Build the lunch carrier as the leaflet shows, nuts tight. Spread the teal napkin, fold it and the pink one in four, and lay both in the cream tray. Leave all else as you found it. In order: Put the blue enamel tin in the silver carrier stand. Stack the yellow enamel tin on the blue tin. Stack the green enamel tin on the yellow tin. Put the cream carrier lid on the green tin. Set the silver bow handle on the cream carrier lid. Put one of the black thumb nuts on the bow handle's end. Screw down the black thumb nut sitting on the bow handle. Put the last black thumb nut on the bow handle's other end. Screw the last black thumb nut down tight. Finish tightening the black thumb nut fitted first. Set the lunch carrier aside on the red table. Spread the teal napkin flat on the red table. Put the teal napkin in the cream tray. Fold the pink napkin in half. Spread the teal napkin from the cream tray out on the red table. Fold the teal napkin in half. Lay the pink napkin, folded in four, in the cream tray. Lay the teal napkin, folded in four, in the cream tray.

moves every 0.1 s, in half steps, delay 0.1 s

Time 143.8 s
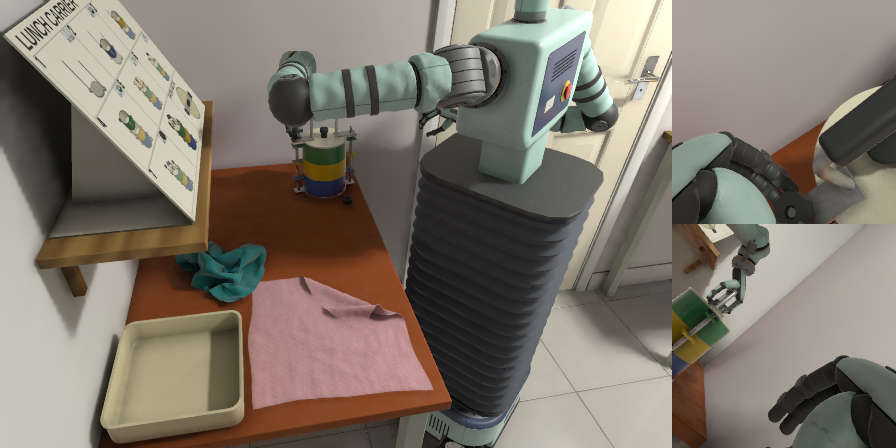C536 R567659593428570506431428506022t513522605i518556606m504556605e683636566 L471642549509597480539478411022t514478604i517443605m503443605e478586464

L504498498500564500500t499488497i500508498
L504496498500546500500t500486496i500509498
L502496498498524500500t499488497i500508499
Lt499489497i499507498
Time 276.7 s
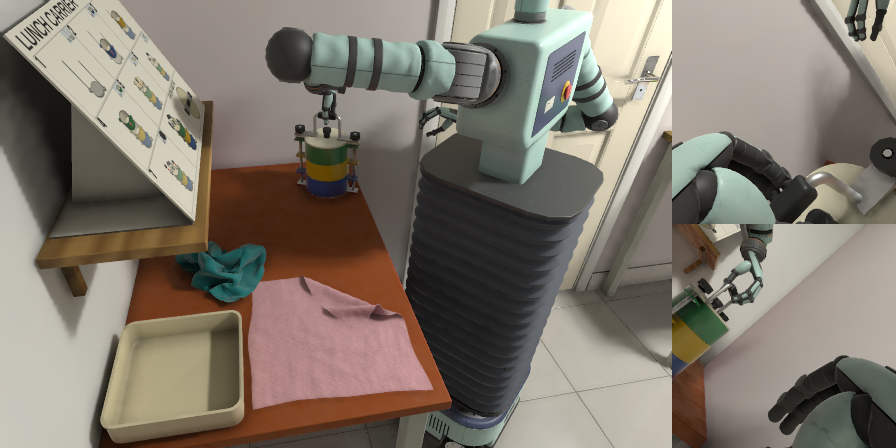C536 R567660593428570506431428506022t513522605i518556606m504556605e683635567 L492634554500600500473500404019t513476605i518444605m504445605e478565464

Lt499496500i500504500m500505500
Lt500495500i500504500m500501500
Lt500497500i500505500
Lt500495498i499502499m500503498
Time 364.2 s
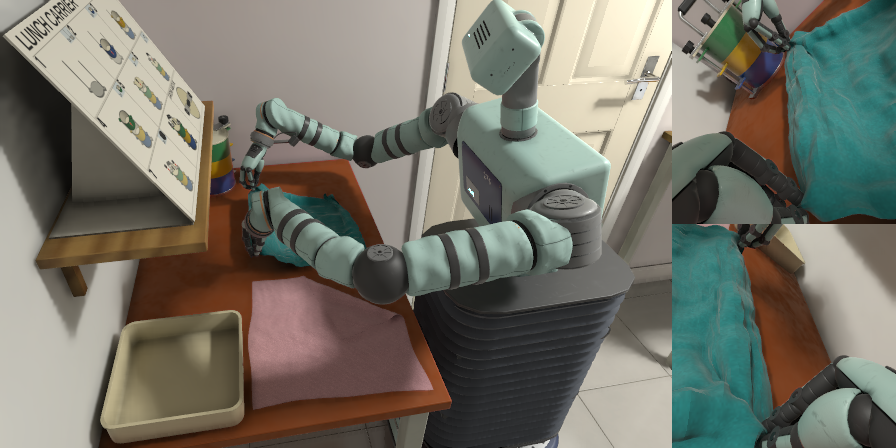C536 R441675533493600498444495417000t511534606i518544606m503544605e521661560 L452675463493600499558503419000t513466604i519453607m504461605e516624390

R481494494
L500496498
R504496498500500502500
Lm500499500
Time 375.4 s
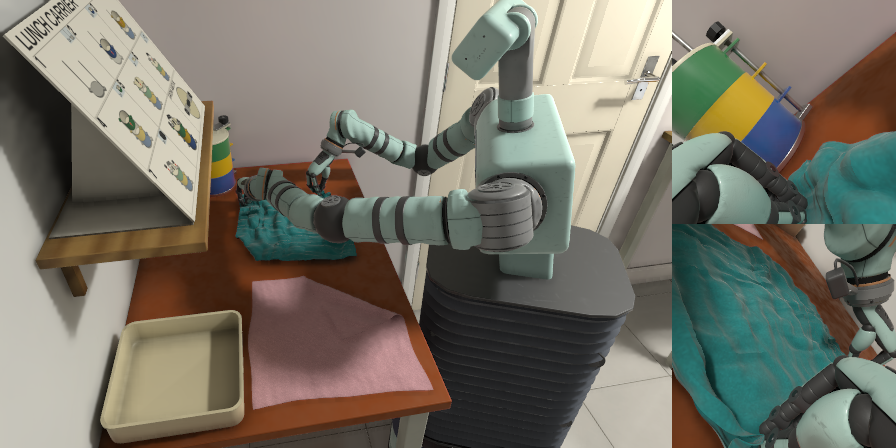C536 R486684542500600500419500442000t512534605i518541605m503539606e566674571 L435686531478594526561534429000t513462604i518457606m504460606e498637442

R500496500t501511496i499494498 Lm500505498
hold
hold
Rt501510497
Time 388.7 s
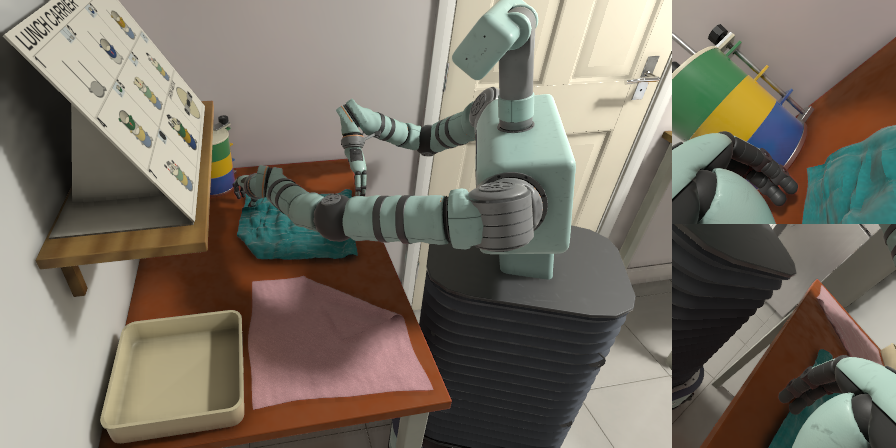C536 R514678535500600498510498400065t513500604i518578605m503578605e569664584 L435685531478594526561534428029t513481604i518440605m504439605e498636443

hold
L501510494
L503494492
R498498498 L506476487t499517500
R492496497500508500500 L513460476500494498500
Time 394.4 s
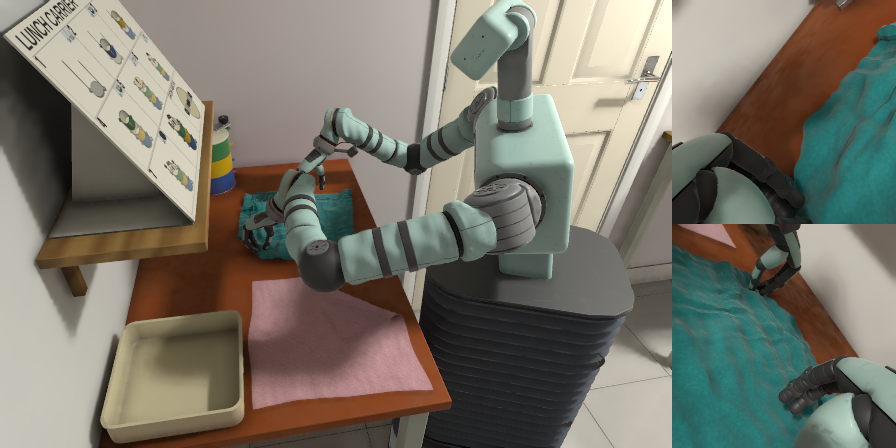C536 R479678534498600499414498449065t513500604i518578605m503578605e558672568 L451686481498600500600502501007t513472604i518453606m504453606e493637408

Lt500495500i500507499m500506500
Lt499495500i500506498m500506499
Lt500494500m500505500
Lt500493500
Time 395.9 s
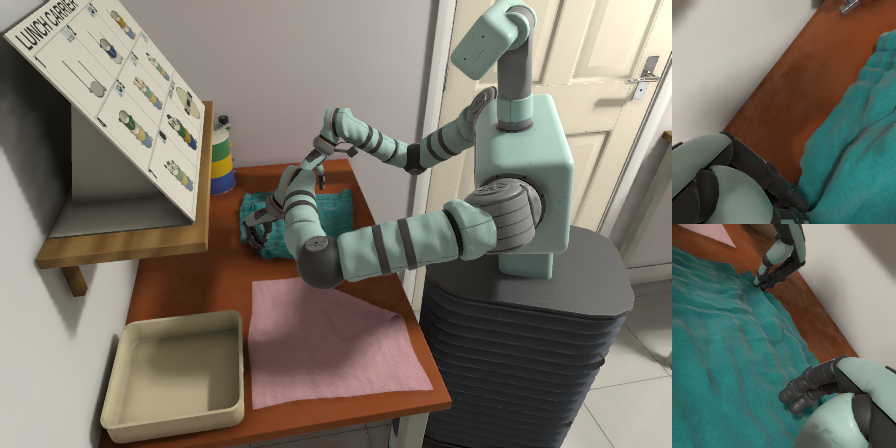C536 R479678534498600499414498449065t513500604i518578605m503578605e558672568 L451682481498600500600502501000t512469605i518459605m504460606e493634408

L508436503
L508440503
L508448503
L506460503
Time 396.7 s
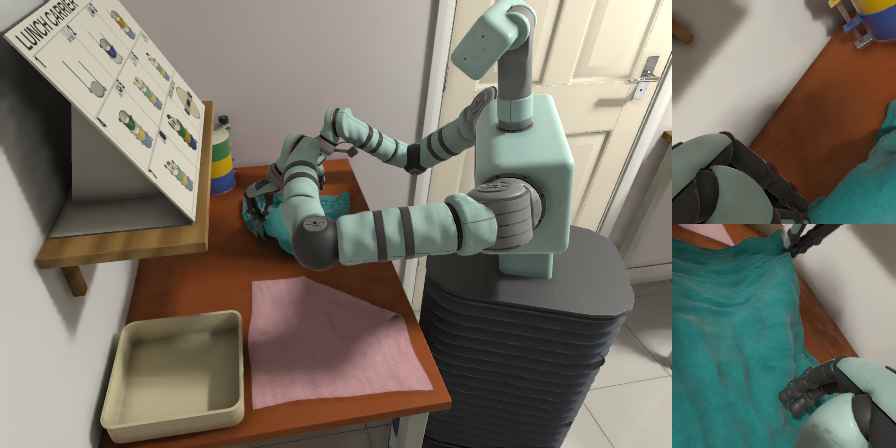C536 R479678534498600499414498449065t513500604i518578605m503578605e558672568 L453664483498600500600502501000t512469605i518459605m504460606e491625409

L500498498
L489500489
L479506480
L488520487
L506532501
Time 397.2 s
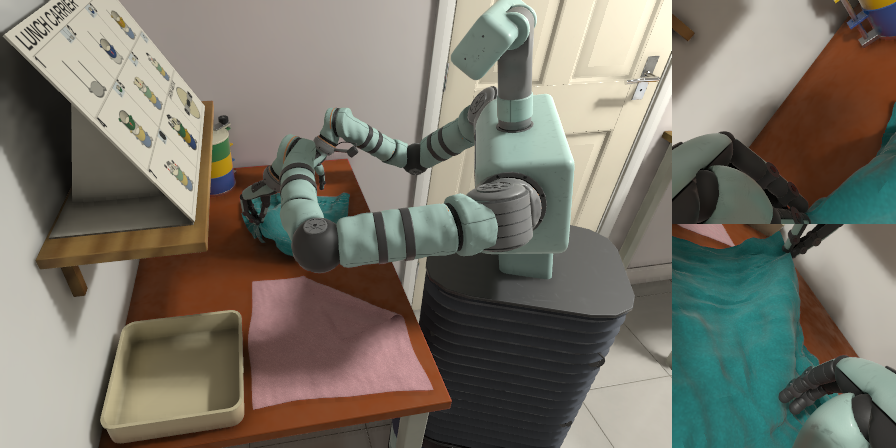C536 R479678534498600499414498449065t513500604i518578605m503578605e558672568 L451665481498600500600502501000t512469605i518459605m504460606e491625407

L520536514
L529536519
L533536520
L533534520
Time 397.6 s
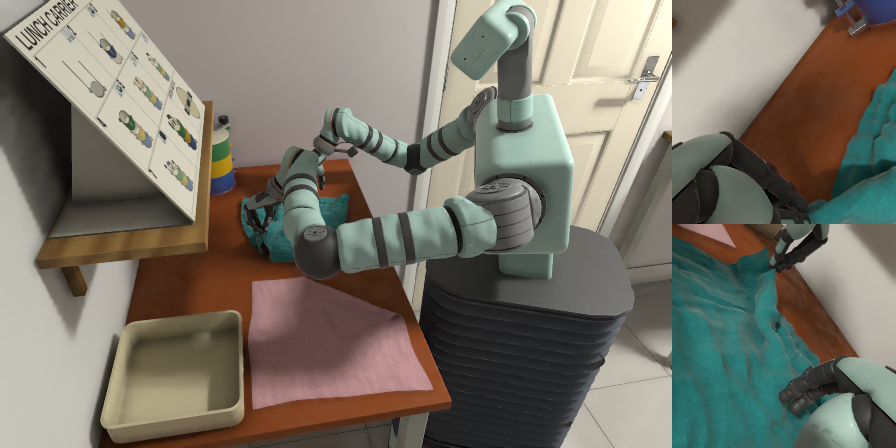C536 R479678534498600499414498449065t513500604i518578605m503578605e558672568 L454673483498600500600502501000t512469605i518459605m504460606e492630409

L533532520
L535532522
L531528518
L524522515
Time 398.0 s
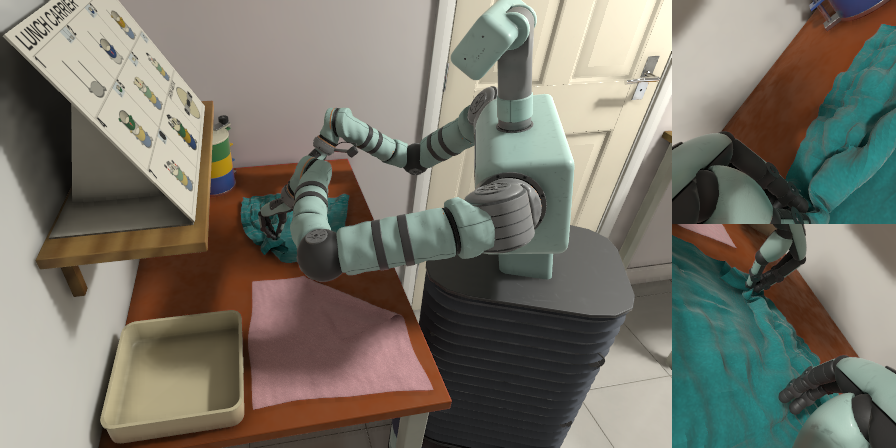C536 R479678534498600499414498449065t513500604i518578605m503578605e558672568 L460681488498600500600502501000t512469605i518459605m504460606e493635413

L515510508
hold
hold
hold
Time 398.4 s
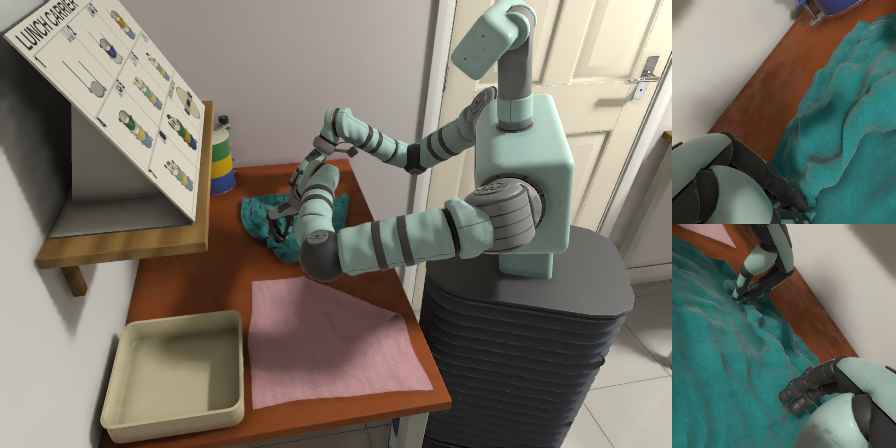C536 R479678534498600499414498449065t513500604i518578605m503578605e558672568 L464685490498600500600502501000t512469605i518459605m504460606e493637415

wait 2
Lt501496498i500498500m499497499
Lt501509500i500485502m499488500
Lt501518499i500477501m500477501
Lt500519500i500480500m500477500
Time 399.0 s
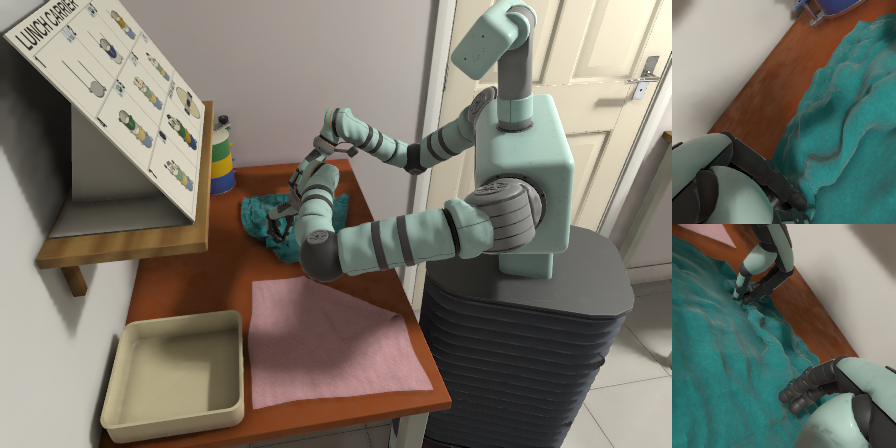C536 R479678534498600499414498449065t513500604i518578605m503578605e558672568 L464685490498600500600502501004t513471605i518453606m503455605e493637415

L502496500i499484498
Li499491499
Li500496500
Li501500500
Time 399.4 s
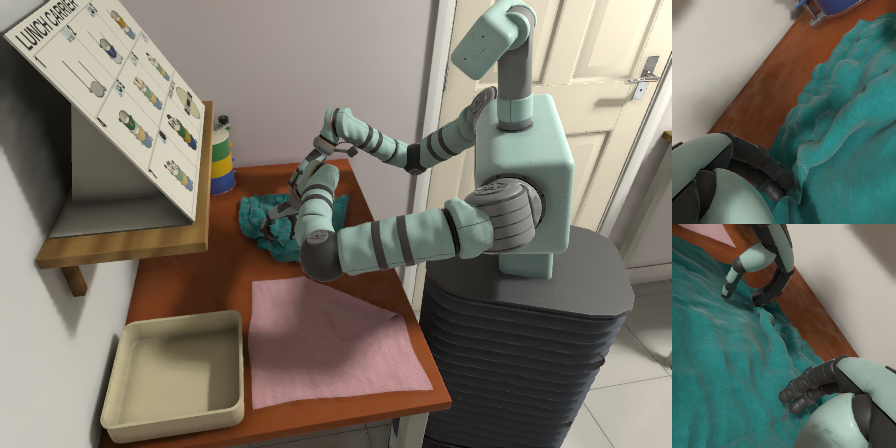C536 R479678534498600499414498449065t513500604i518578605m503578605e558672568 L464685490498600500600502501040t513487605i517433605m503435605e493637415

Li500502500
L502496498
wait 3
L502494498
hold
L502494500
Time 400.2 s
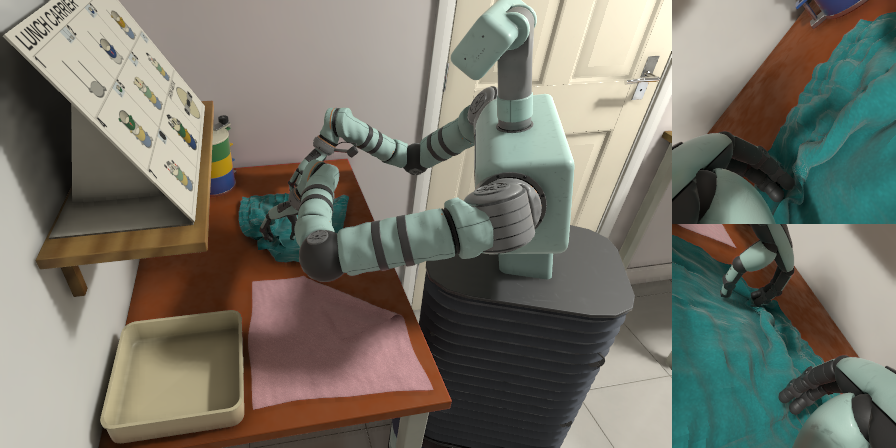C536 R479678534498600499414498449065t513500604i518578605m503578605e558672568 L464684490498600500600502501040t512487605i517435605m503435605e493637415

L502484500
L502472500
L504458498
L502450498e492468501
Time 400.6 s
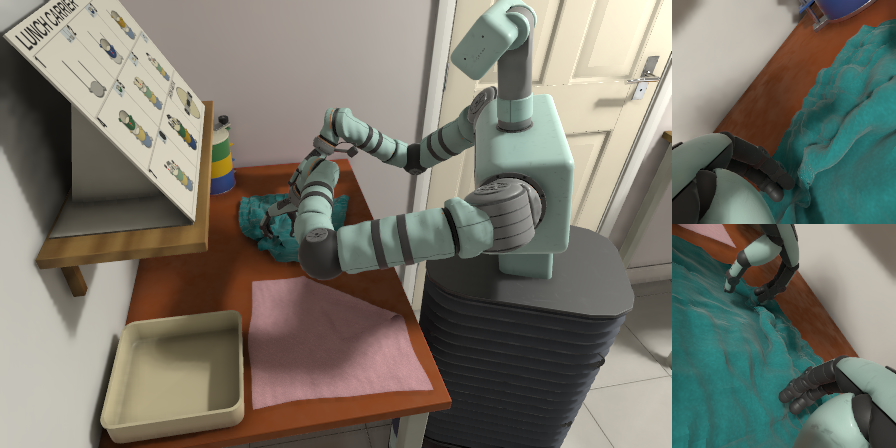C536 R479678534498600499414498449065t513500604i518578605m503578605e558672568 L464682490498600500600502501040t512487605i517435605m503435605e493636415

L502456500
L502466500
L502480498
hold
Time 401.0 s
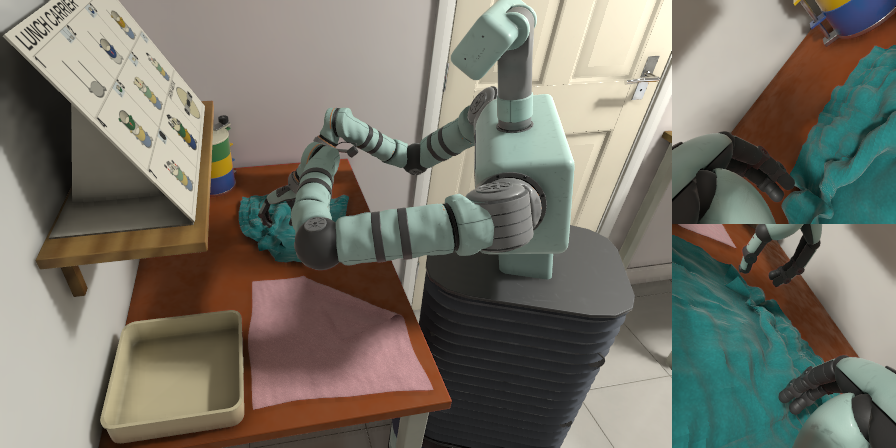C536 R479678534498600499414498449065t513500604i518578605m503578605e558672568 L464673490498600500600502501040t512487605i517435605m503435605e491630415

hold
hold
R507496493500494500500 L500498498500506502500t500494500i500505500m500505500
R511498489500486500500 L496500497500512502500
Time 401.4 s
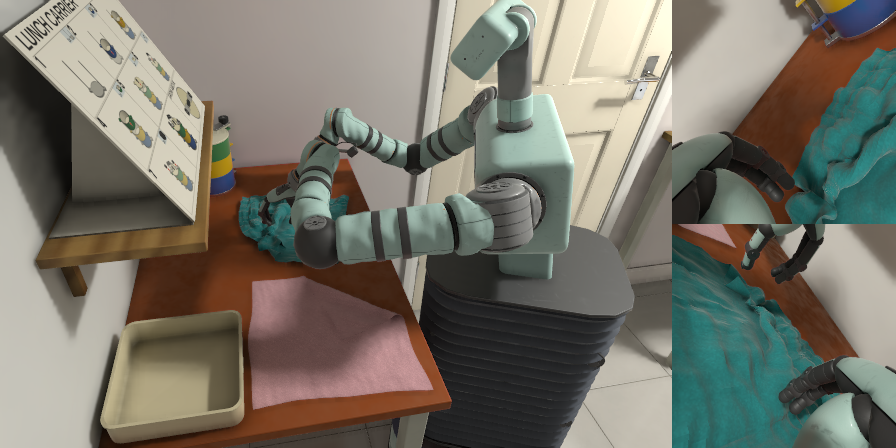C536 R479678534498600499414498448065t513500604i518578605m503578605e558672568 L463672490498600500600502500040t512487605i517435605m503435605e491629415

R516500482500478500500 L493502493500520502500m500505500
R519500475500470500500 L491504489502526504500t500495500i500504500m500505500
R523500471500466500500 L488504487502530504500t500495500i500504500m500505500
R522500469500466500500e493500493 L487506490502532504500t500495500i500504500m500505500
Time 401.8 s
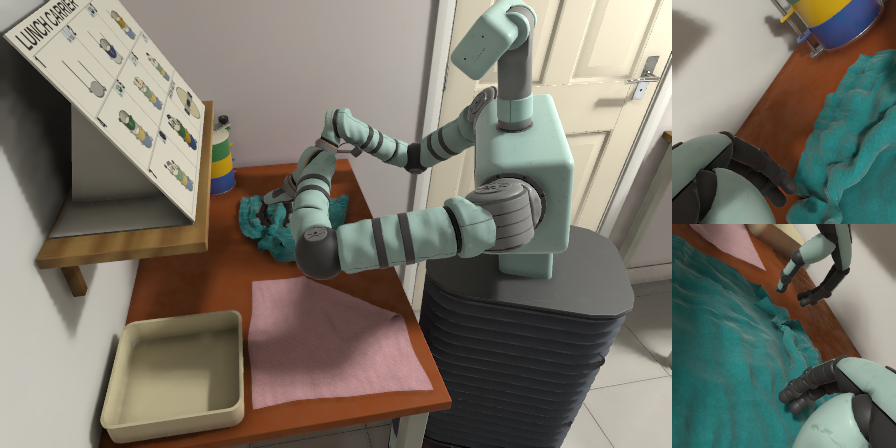C536 R483679530498600499426498433065t513500604i518578605m503578605e559671569 L461674489496600501599504484028t513481605i517440605m503441605e492631410

R523500471500464500500e491500491 L487506490502532504500t500495500i500504500m500505500
R523500471500464498500e489498493 L486504488501532504500t500495500i500504500m500505500
R523500471500466498500 L487504490501532504500t500495500i500504500m500505500
R523500471500466500500 L487504490502532504500t500495500i500505500m500505500
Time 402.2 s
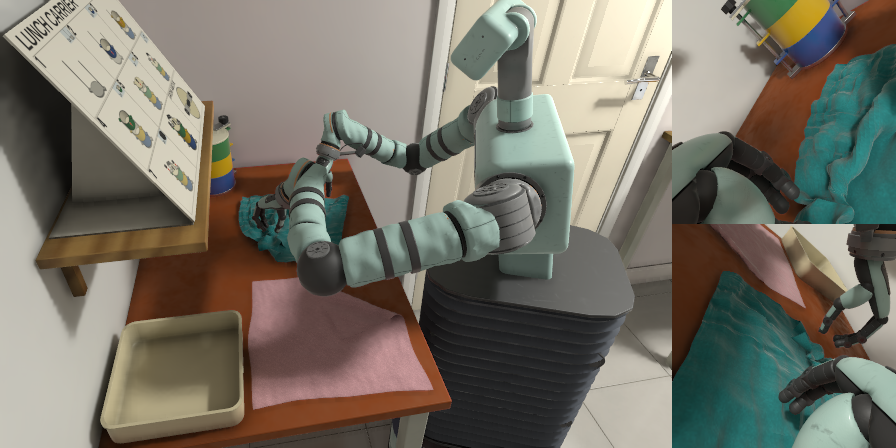C536 R488679523499600498446498416065t513500604i518578605m503578605e558671568 L458675486494600503591507460017t513475605i517445605m503447605e493633402

R524500471500464500500 L489506489502532504500t500494500i500505500m500505500
R523500471500464500500 L487504490502532504500t500494500i500505500m500505500
R521500473500468500500 L487504490502528502500t500494500i500505500m500506500
R519500477500472498500 L491504491500524502500t500494500i500505500m500506500
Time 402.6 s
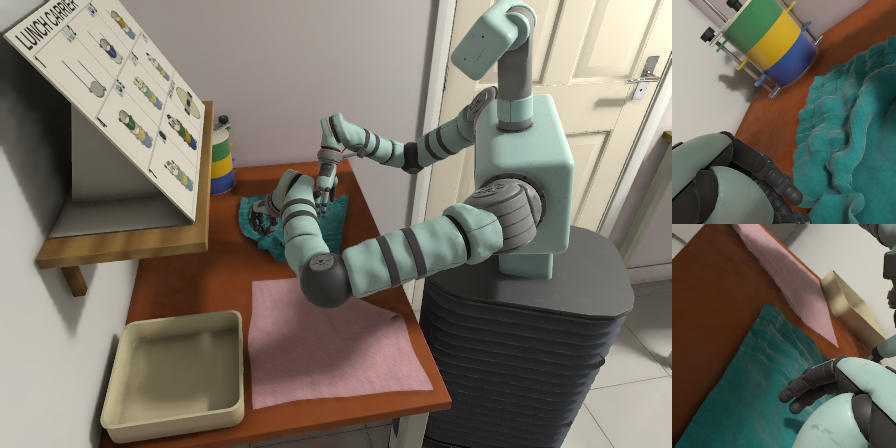C536 R492680518499600498467498405065t513500604i518578605m503578605e556670568 L455677485492600506581510442006t513470605i517450605m503452606e495634396

R514502484500480498500 L495506495500518502500t500495500i500505500
R509506491500488500500e496506486 L498508496500512502500i500505500
R505508495 L500508498t500495498i500503499m500502499
R504508498 L502510498t500493498i500504499m500502499
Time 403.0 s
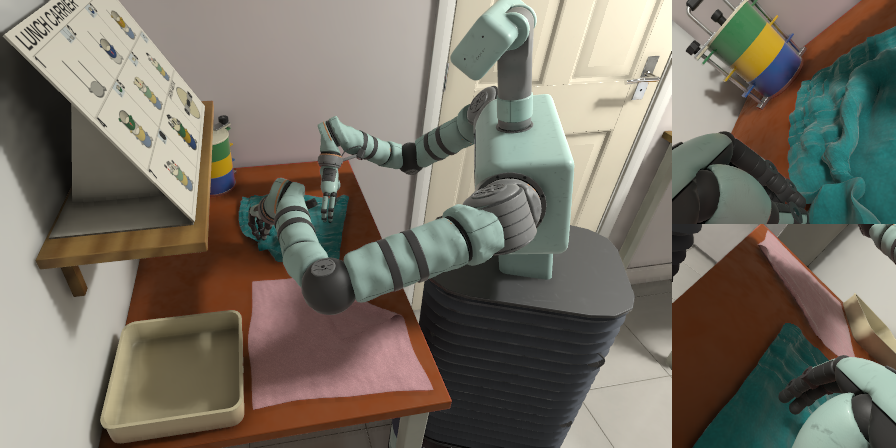C536 R495682514500600498483498401065t513500604i518578605m503578605e554670566 L453679483492599507571511430000t513465605i517455606m503458606e496634393

R502510500 L502514500t500496498i500502499
R502510500 L502516500t500496499
R502510500 L502516500
R502510500 L502516500i500503499
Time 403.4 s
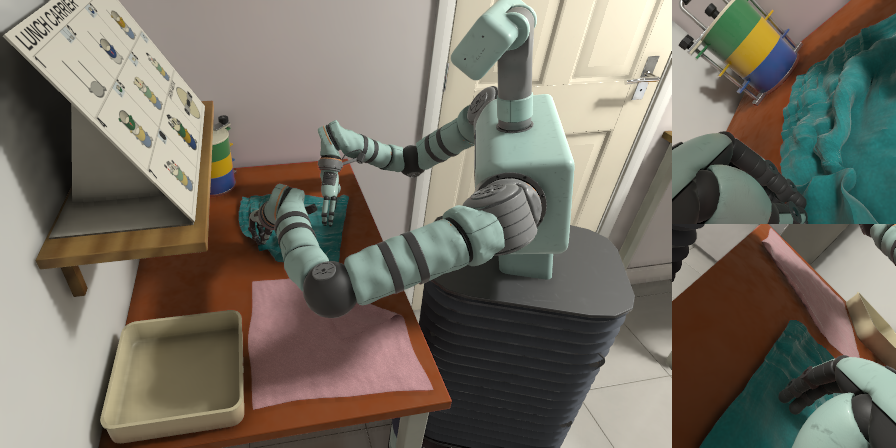C536 R495684514500600498483498401065t513500604i518578605m503578605e555672565 L453682483492599507571511431000t512464605i518455606m503458605e496636393

R502508500 L502516500t501492498i500504498m501503499
R502506500 L502514500t501491497i500505498
L502508500
R502500500
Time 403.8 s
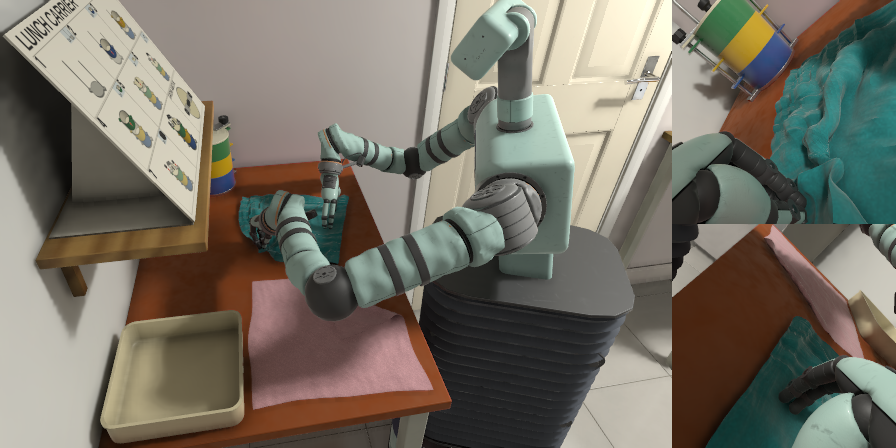C536 R495686514500600498483498401065t513500604i518578605m503578605e556673564 L453686483492599507571511431000t513462605i518455605m504459605e497639394

hold
hold
L491500491
L482500482
L475500475
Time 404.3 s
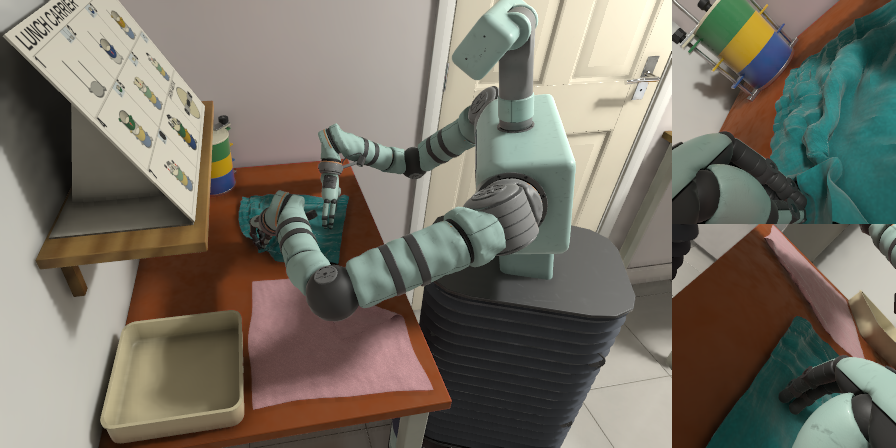C536 R495686514500600499483498401066t513500604i518578605m503578605e556673564 L453686483492599507571511430000t513462604i518455606m504459606e497639393

L472500471
Rm501501500 L472498469
Rt499500500 L470498470
L470500472
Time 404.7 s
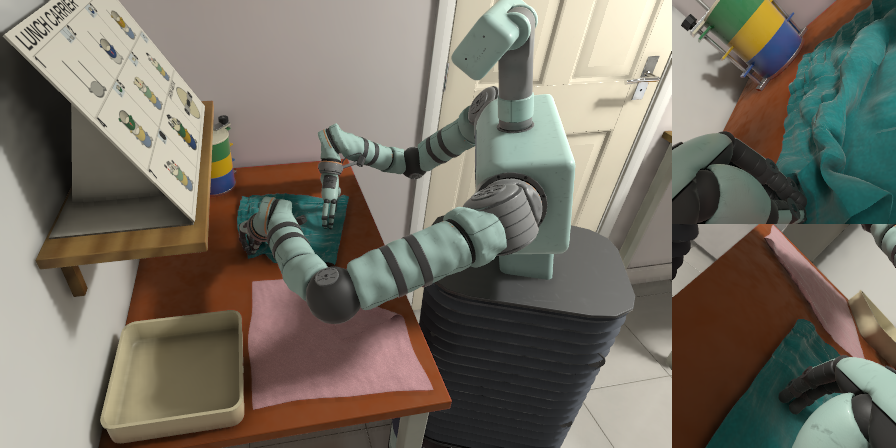C536 R495686514500600499483499401066t513500604i518578605m503578605e556673564 L447686478492599507571511430000t513462604i518455606m504459605e497637391

L472498471
L472498471
L470498472
Rm499500500 L470498472500500500500
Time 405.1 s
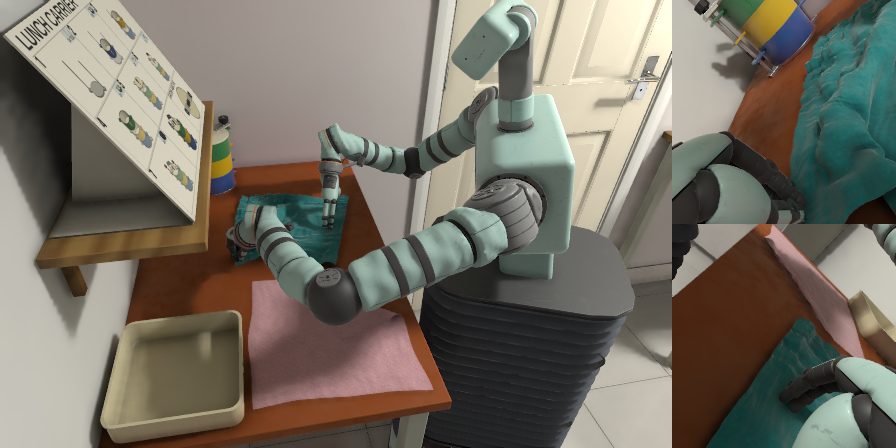C536 R495686514500600499483499401066t513500604i518578605m504579605e556673564 L440686471492599507571511431000t513462604i518455606m504459605e498636389

L472496473
L481478480
L496458486
L522450483
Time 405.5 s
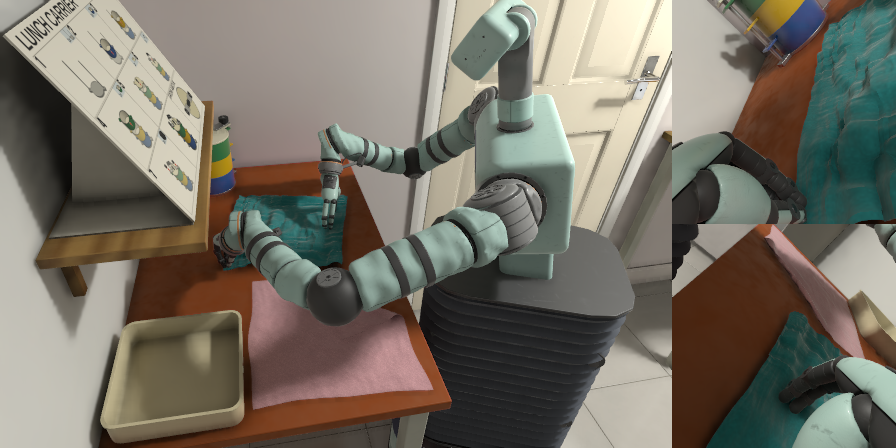C536 R495686514500600499483499401066t513500604i518578605m503579605e556673564 L434685465492599507571511430000t513462604i518455606m504459605e498634387

R502500502 L543456474
L545470474e513474462
L534482482t500496499i499504499m500501499
L519492492
